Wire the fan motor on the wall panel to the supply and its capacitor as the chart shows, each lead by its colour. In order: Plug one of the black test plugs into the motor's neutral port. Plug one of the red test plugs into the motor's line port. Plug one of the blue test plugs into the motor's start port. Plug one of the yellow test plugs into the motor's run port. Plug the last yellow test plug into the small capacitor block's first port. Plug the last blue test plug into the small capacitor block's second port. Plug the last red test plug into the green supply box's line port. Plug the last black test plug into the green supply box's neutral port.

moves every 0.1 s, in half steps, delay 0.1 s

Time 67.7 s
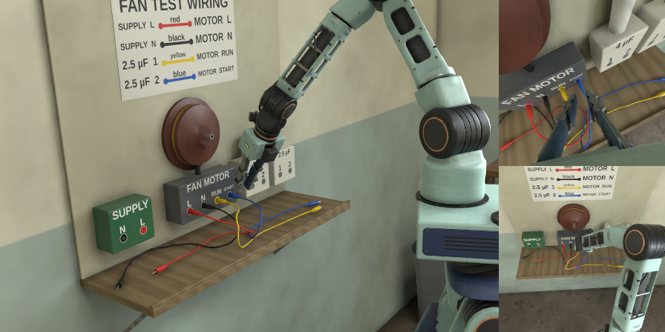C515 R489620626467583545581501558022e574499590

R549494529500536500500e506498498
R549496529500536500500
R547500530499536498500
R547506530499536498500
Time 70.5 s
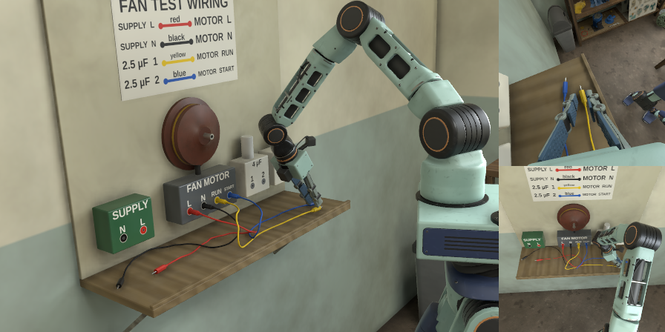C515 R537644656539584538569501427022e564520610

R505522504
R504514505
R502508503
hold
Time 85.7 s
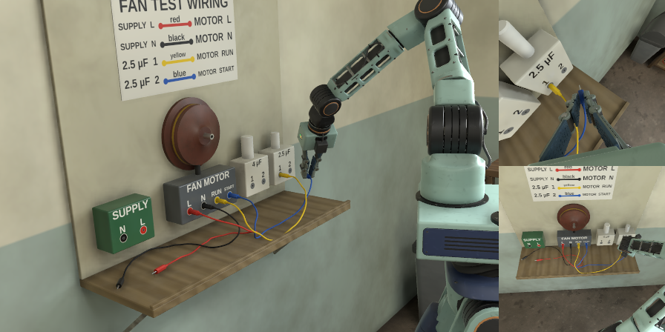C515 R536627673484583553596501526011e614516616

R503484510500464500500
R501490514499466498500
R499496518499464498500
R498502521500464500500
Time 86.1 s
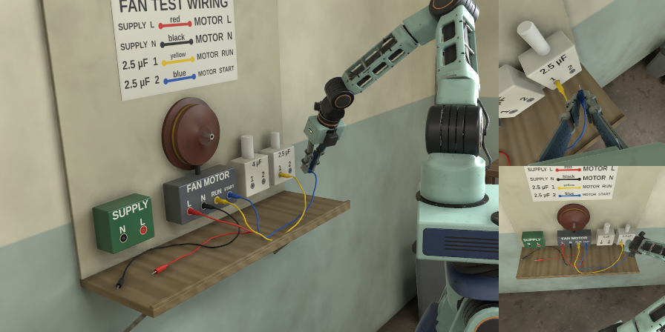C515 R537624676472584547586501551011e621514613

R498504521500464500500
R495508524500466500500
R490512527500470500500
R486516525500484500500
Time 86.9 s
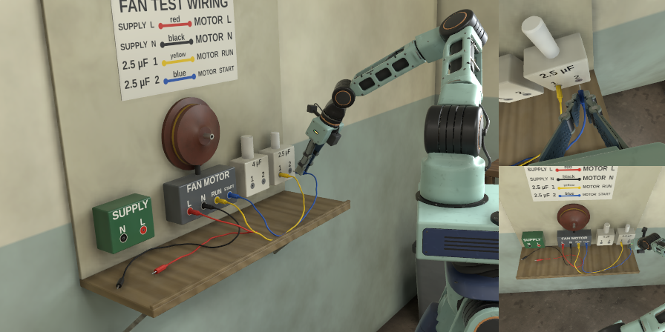C515 R533628685458584534564501577011e630530622

R499500498500498500500
hold
hold
hold
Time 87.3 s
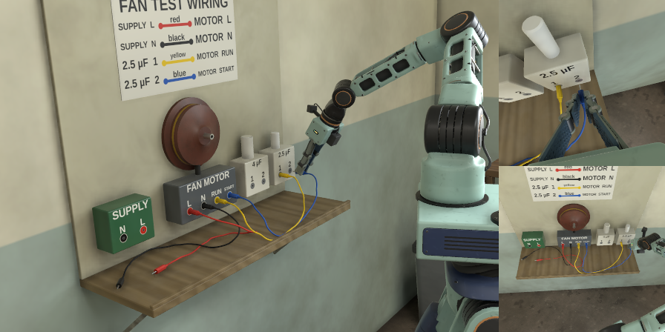C515 R533628685458584534564500577011e630530622

R498498504
R494498509
R492500509
R490500507
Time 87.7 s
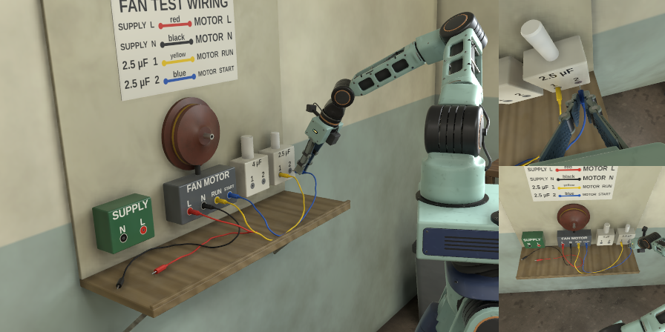C515 R532628687458584534564501577011e630531623

R492498506503502500500
R493500508
R492500506500500500500
R490498510
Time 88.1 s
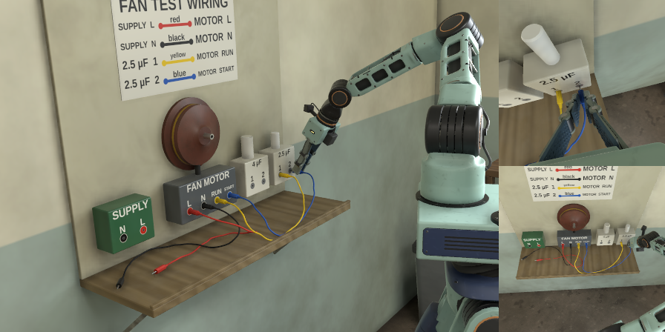C515 R530628688458584535564500577011e628531623

R490498510
R488498511
R488498511
R487500512
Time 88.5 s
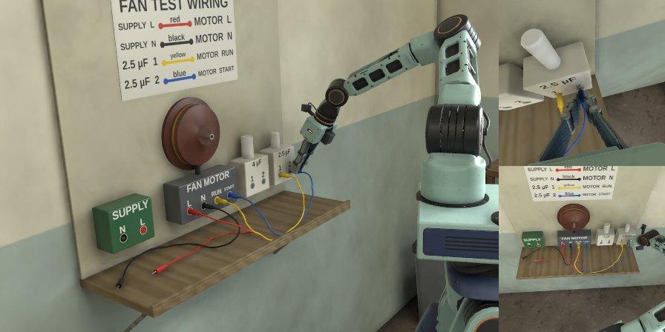C515 R529628689459584534564500577011e627532625

R485500516
R485500516
R482498516
R498502501500500500500
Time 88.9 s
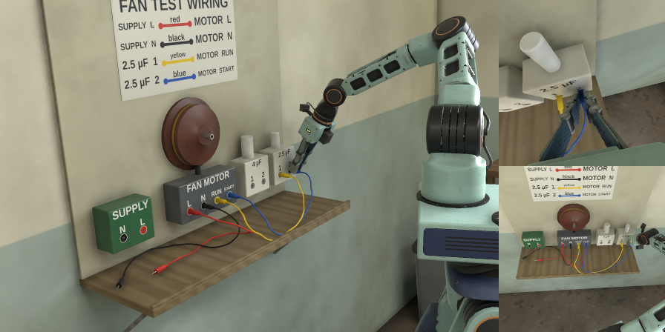C515 R528628690459585534564500577011e625533626

R500500503502500503500
hold
hold
R497500502
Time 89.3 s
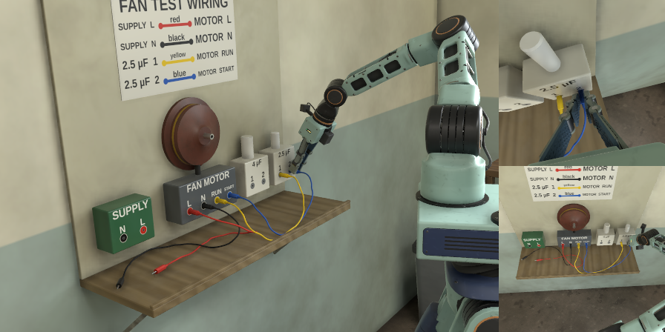C515 R528628690458584534564500577011e626533625

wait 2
R500498500503500500500
R502498499
R504498499501500502500
hold
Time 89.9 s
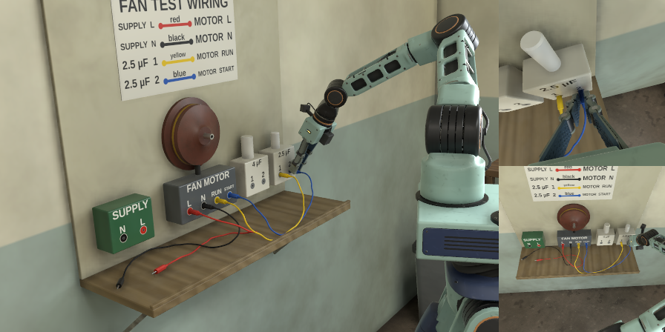C515 R528628690458584535564500577011e626532625

hold
R500500500
hold
hold
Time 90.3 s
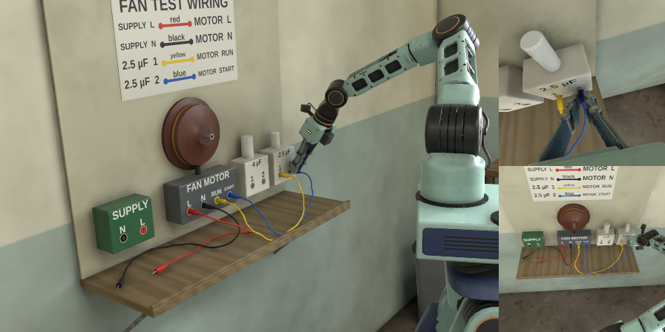C515 R528628690458584535564500577011e626532625

hold
R502500499500500500514
R502500499500500500511
hold
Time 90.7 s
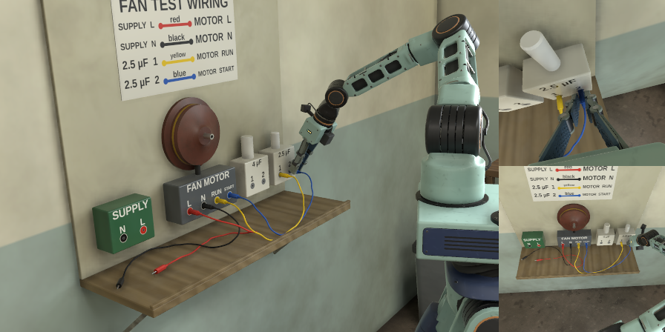C515 R529628689458584535564500577018e626532625

hold
R502496499
R513482491
R517470475500498500500
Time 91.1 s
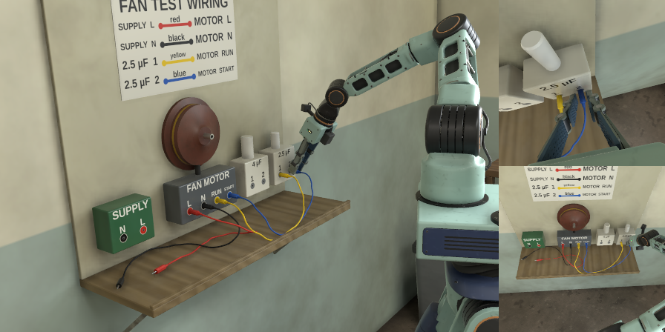C515 R529627689458584535564500577022e626531624

R496470451500488500500
R469476428501478502500e512486486
R448488419501472502500e502496496
R438494416501470502500e492504506
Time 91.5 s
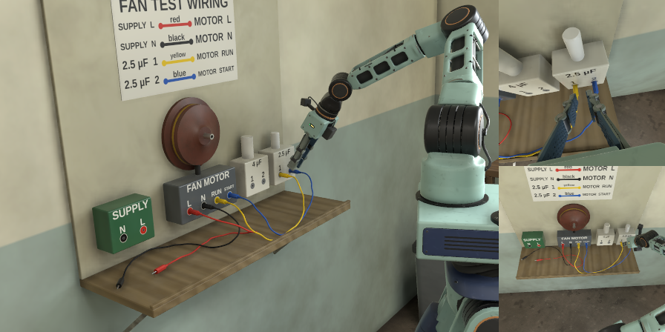C515 R526621677453583531555500584022e630527620

R434498417501468502500e487510512
R434498414500468500500e481512514
R434498414500468500500e477514517
R433498415501468502500e474516519
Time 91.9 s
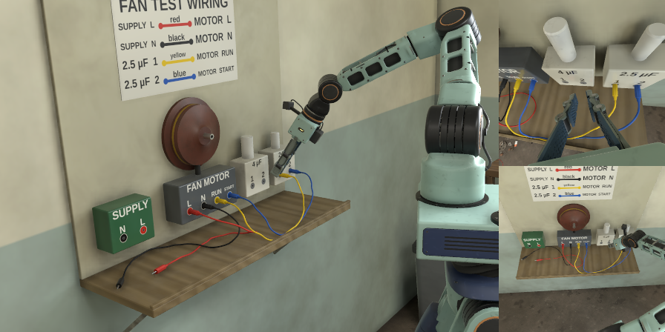C515 R512620658447583520534499594022e626527622

R433498415500468503500
R434498414500468503500
R437496417501468502500
R436496416501468502500e455522520
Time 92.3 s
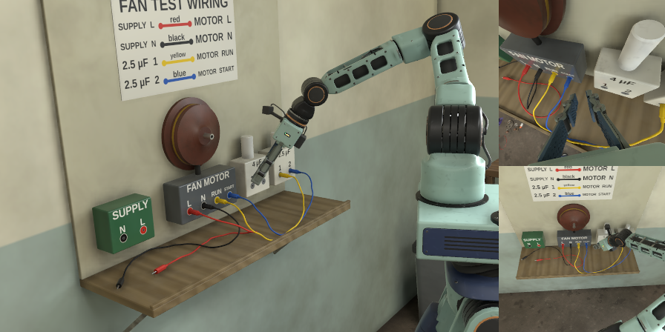C515 R497620640443582507510498600022e619530626

R434498414501468502500e452528523
R433498415500468503500e445528520
R436496416500468503500e441528518
R436496416501468502500e437530516
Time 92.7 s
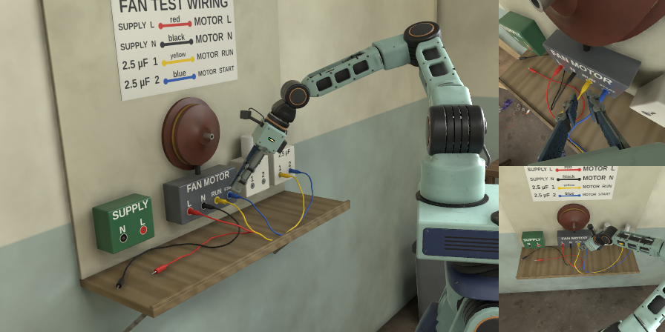C515 R482619621442581494485497599022e607535630

R436496416502468503500e431530511
R434498414502468503500e428530506
R437502417501470502500e425532503
R435508419500470503500e421538501
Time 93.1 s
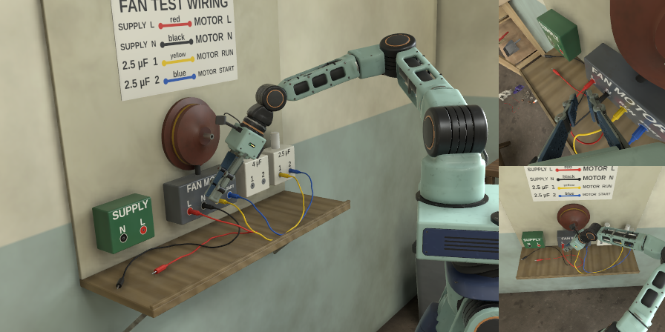C515 R467619602444581481462495592022e592541633

R436522423500468503500e419546498
R437538427501468502500e415554493
R436548430502470503500e414564488
R439552433502470503500
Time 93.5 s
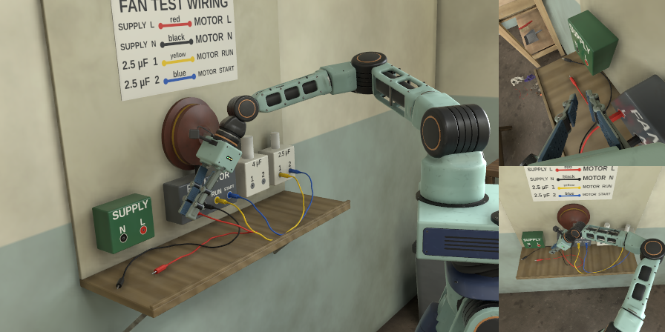C515 R453625585450581468441494580022e573552632

R445560439501470504500
R455564449501472502500
R472558469501478502500
R487542485501486502500
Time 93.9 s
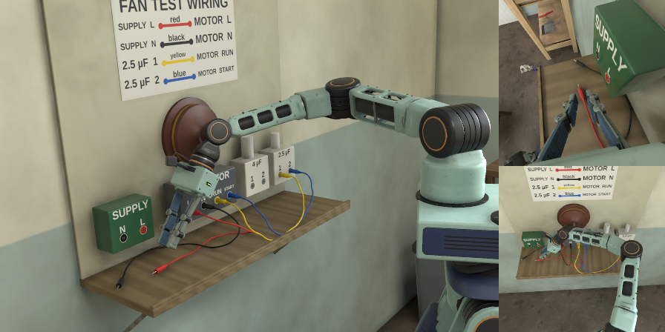C515 R442638573457580459424493565022e556566627

R496520498
hold
R500500500
hold
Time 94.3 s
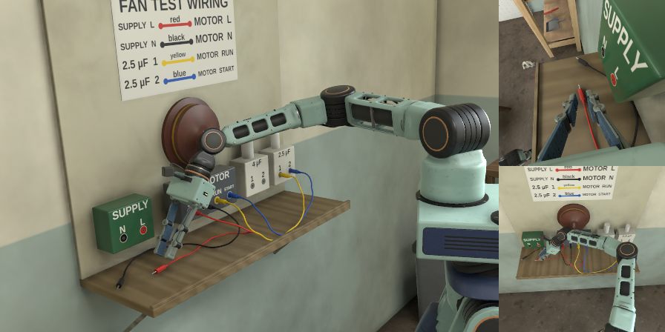C515 R441642572459580457422492562022e553571625

R500502500
R499506498e497514500
R496514495498500501500e497518502
R493522490e495514496
R491526492e491514494
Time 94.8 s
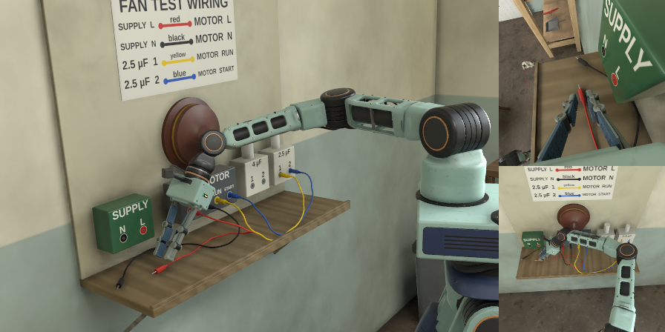C515 R440644571458580457422492562022e552573625

R492522493
R496518495
hold
hold
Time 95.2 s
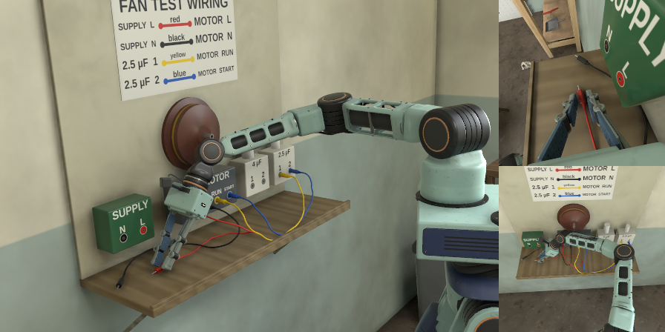C515 R439648570458580457422492562022e550575624

R499504498500500500478
hold
hold
R500502500
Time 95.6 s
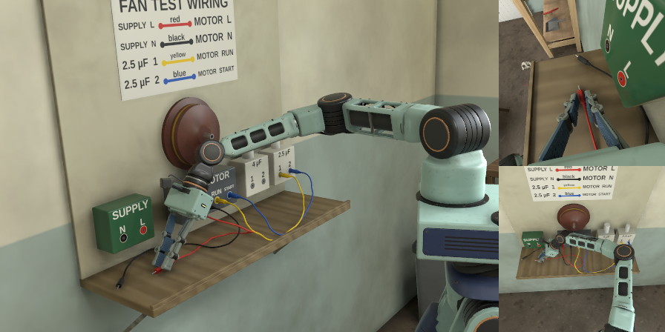C515 R439649570458580457422492562013e550576624

hold
hold
hold
hold
R501500502500506500500
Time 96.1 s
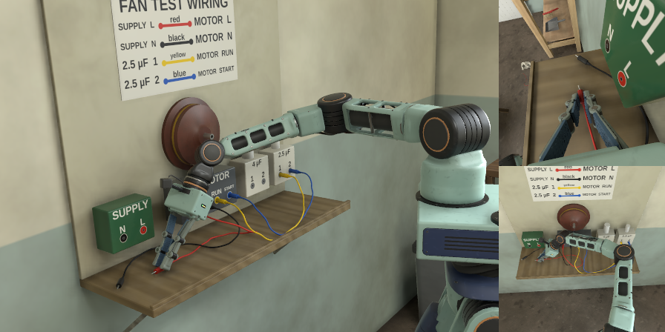C515 R439649570458580457422492562011e551576624

R501496502500512500500
R502490503500520500500
R502486506500526500500
R505484506499532498500e511444502
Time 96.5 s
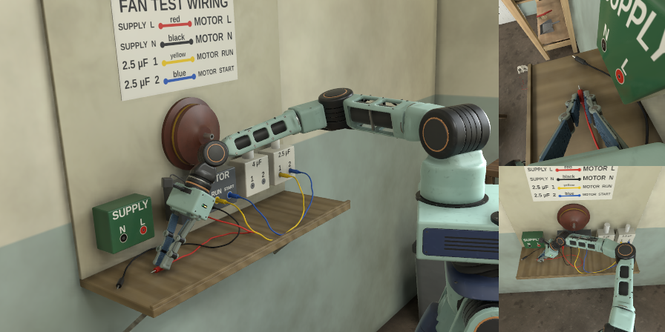C515 R439648570454580461428492569011e552571625

R505484506497534500500e508440497
R505482506498534501500e502430489
R505482506499536498500e495426479
R505482504499536498500e493428473
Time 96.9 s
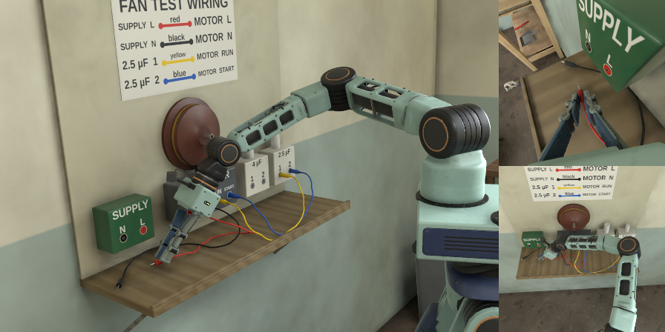C515 R440644571445579472447493584011e553558624

R505484504497536500500e493440473
R506484501497536500500e491456477
R505484496499536498500
R504484492497536500500
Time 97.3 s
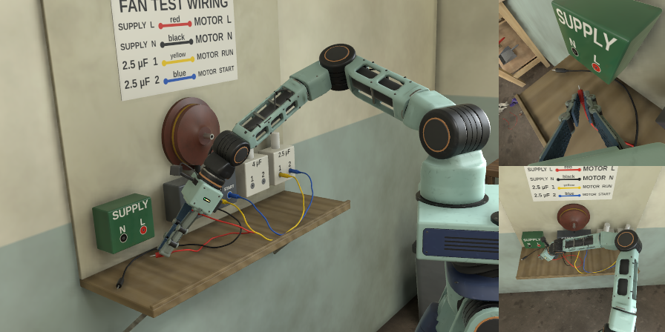C515 R442640572440579486471495596011e552545618

R504482489497536500500
R506482491498536501500
R504484489498536501500
R506484491497536500500e479500481
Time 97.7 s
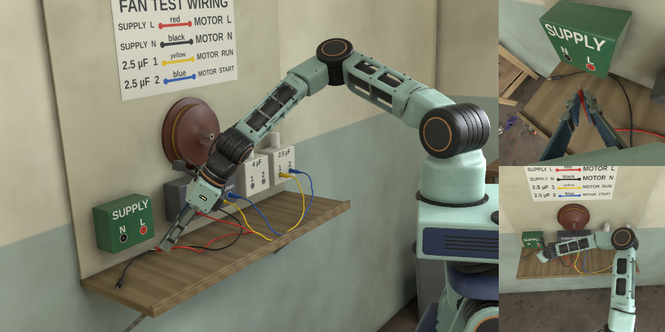C515 R443637570438579501497497600011e549542615

R506484491499536498500
R506484491499536498500
R504484489498534501500
R504484489498534501500
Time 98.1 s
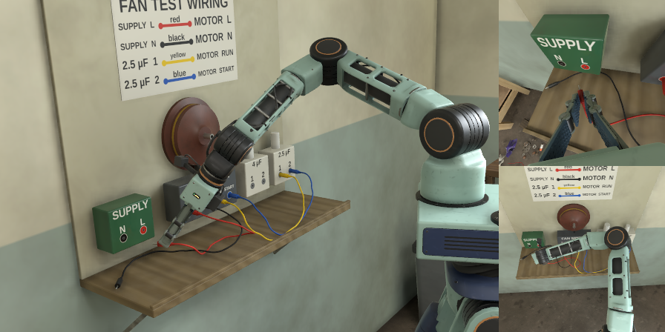C515 R444633568441579517525498597011e543540609

R502484493499536498500e471498467
R496486495499536498500e468504467
R489488498497534500500
R482490506497532500500
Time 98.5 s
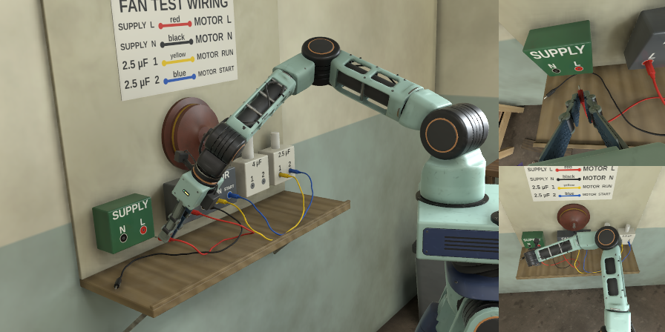C515 R444630566447579530550500587011e537540602

R478490511500526500500
R473494515500514500500
R473498517
R484500512498500501500
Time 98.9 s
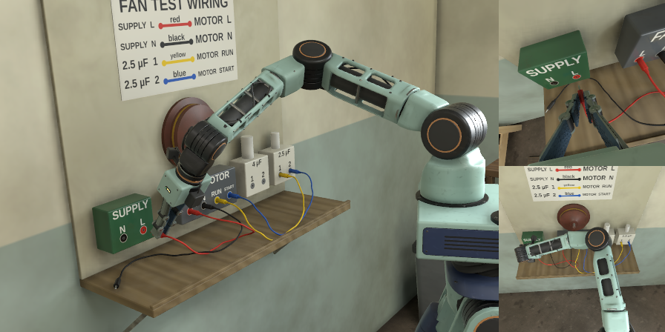C515 R439628568454580539565500576011e532541596

hold
hold
hold
hold
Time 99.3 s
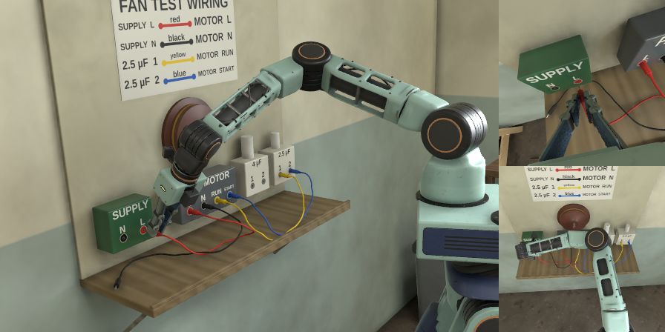C515 R437628570454580539565501576011e532542596

R497500502
R494500505
R492500506
R492500506
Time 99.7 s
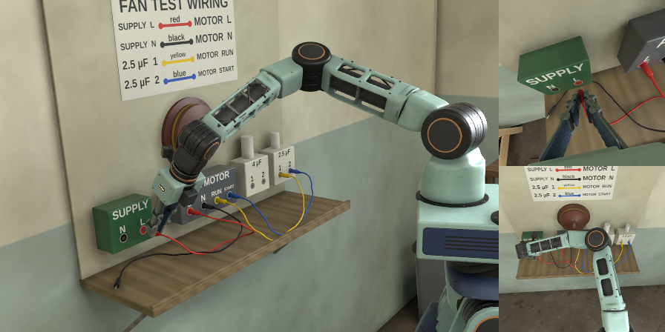C515 R436628571454580539565501576011e531542596

R492500506
R490500507e496510501
R490500507e496510501
R489500508e497506500
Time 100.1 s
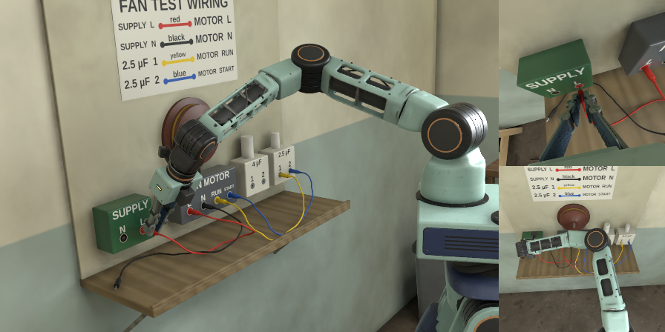C515 R434628572454580539565501576011e531543596

R489500508501500502500e496506498
R489500508
R488500511
R485500513
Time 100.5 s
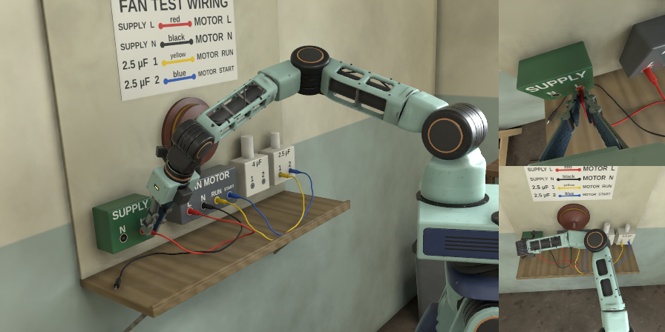C515 R433628573455580539565501576011e531544596

R482500516501500502500
R482500516
R482500516
R479500518
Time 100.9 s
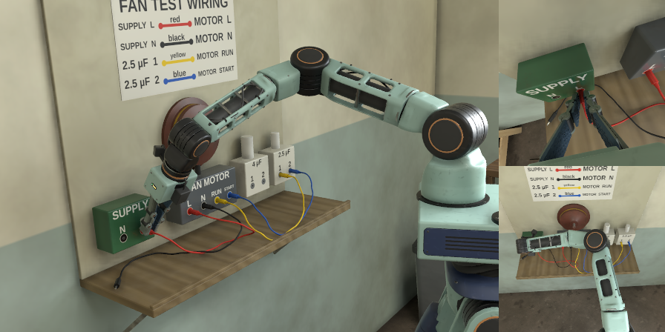C515 R432628573455581538565500576011e530545596

R498502501501500502500
hold
hold
hold
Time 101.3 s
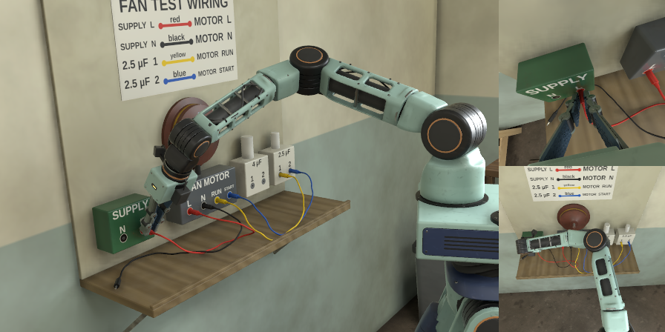C515 R432628573455581539565500576011e530544596

hold
hold
R501498502502500503500
R503498500
hold
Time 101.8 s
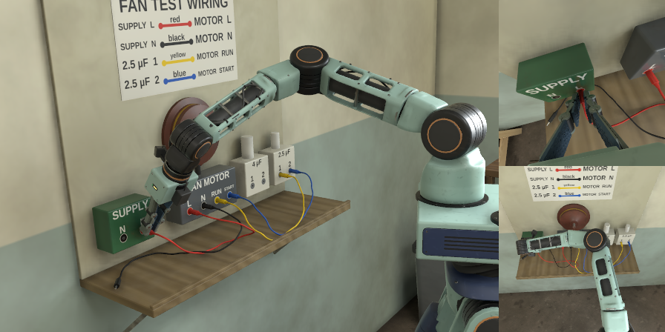C515 R432628573454580539565500576011e530544596

R502498499
hold
hold
R503498500500502500514
R503498500500502500511
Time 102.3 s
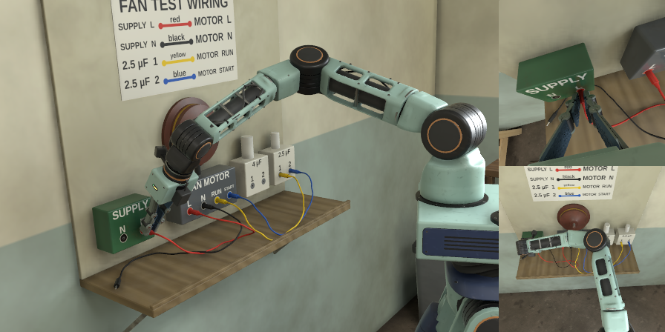C515 R432628573454580539565500576011e530544596

hold
hold
R505494494
R517478485
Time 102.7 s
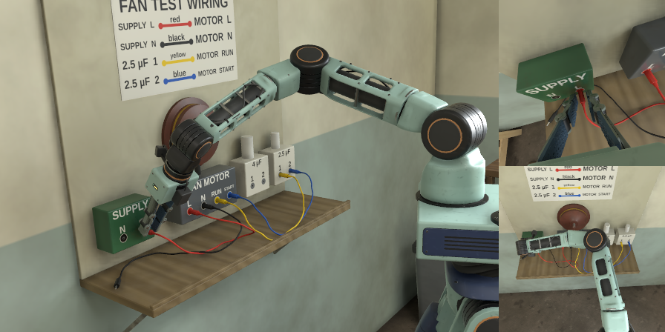C515 R433627573454580540566500575022e530544596

R514468465500494500477
R499466434500484500500e495486484
R478492417500476500500e482506476
R463536426501472502500e472532476
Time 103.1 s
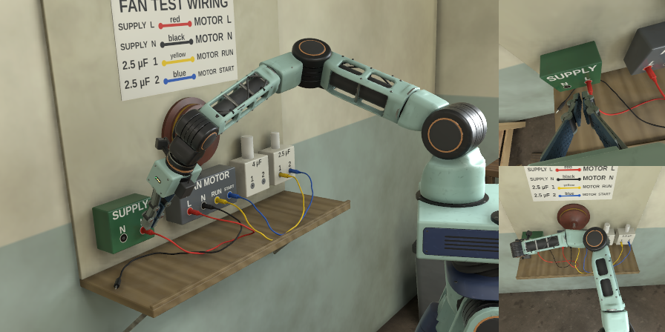C515 R434621562451580535559501581000e531540594

R452570448500470503500e471548484
R447582472500470503500e475560496
R454572494500474503500
R464554512500482503500
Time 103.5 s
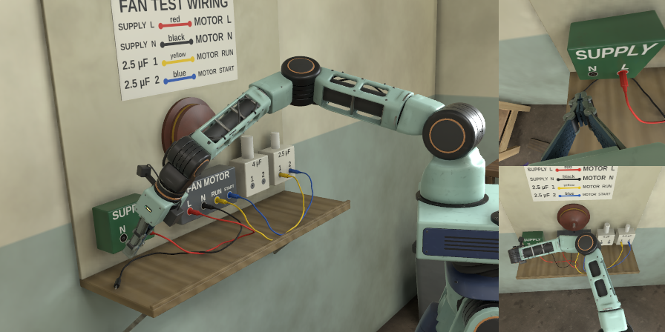C515 R423636553444579525541500591000e525549590

R477532517500488503500
R491512512
hold
hold
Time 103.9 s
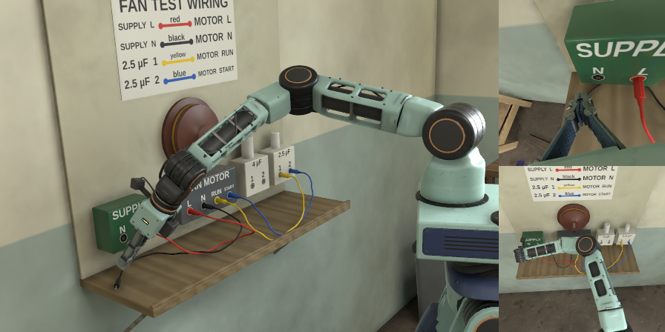C515 R419641555441578521534501594000e524555591

hold
R490506503
R479512505
R472522509502498499500
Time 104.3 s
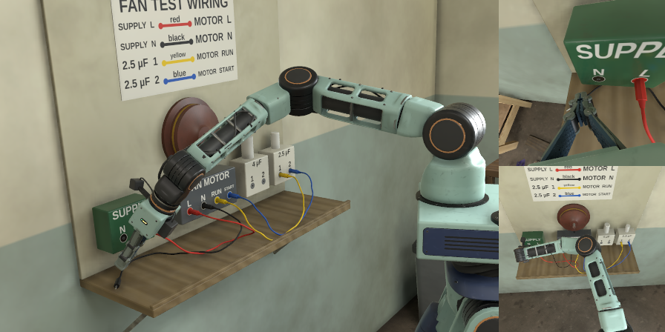C515 R418642556441578520534501594000e524555591

R469526513
R478528507
R491524502
R508514497
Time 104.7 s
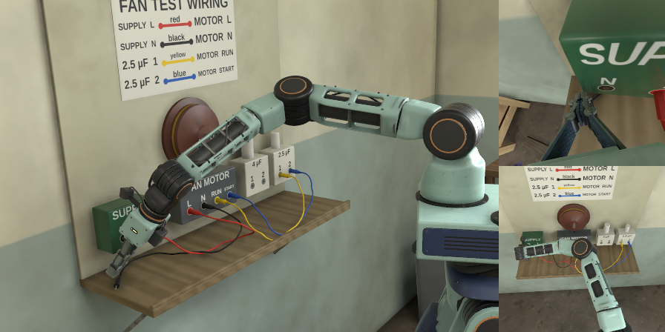C515 R412648557442579521533500594000e521560588

R521504492e506500511
R535498487e509492516
R546502481e512484516
R549504479e509484513
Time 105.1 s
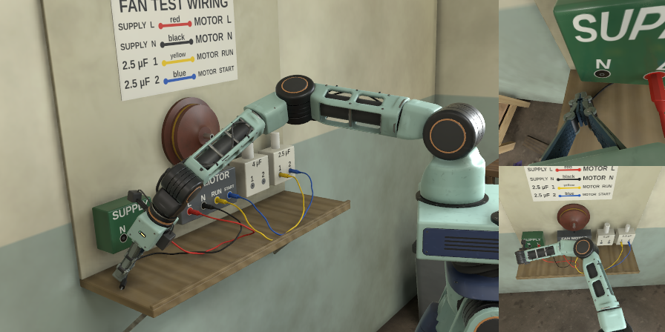C515 R418649555441578520533500594000e522560590

R549500479e510482510
R549498479e509484508
R547498480e507490510
R534484485e508482507
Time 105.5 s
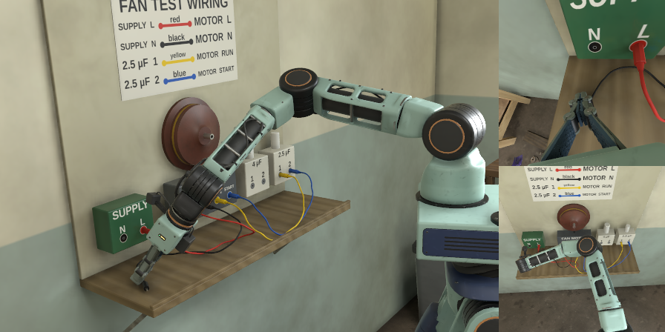C515 R429649550441578520533500594000e524557593

R518472491
R508470497
R500476500
R498486501
